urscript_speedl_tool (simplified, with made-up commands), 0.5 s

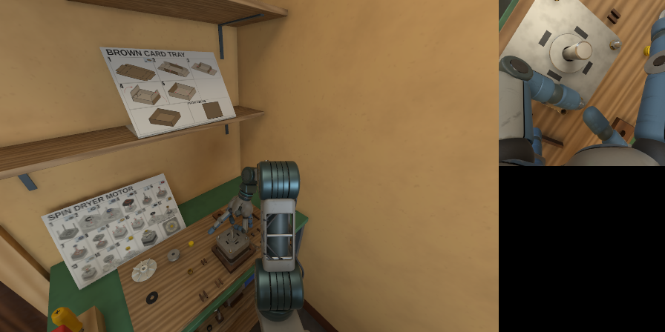R -74 624 535, -33 92 -22, -56 -1 83, 11, tips 0 -15 128, 108 0 151, 0 15 127, -104 0 153. Base. Camera 727, 0 50 87, 100 0 0

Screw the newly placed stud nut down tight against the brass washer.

speedl(in_tool([-0.005, -0.018, -0.004, 0.87, 0.01, -1.97]), a=5)
rq_move(236)
set_thumb([0.000, 0.000, 0.000])
set_index([0.016, 0.000, -0.015])
set_middle([0.000, 0.000, 0.000])
set_ring([-0.024, 0.000, -0.021])
set_base([0.000, 0.000, 0.000])
